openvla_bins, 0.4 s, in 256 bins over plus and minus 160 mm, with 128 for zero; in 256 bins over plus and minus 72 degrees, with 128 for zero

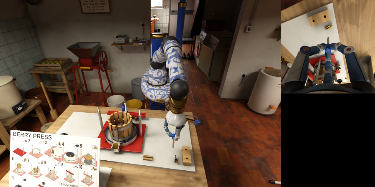R 159 200 742, 3 86 51, -83 31 -46, 12, tips 0 -14 146, 11 6 146, -13 7 146. Base. Camera 1545, -3 -86 -52

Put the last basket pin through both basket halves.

56 98 135 129 165 150 1 128 128 128 128 128 128 128 128 128 128 128 128
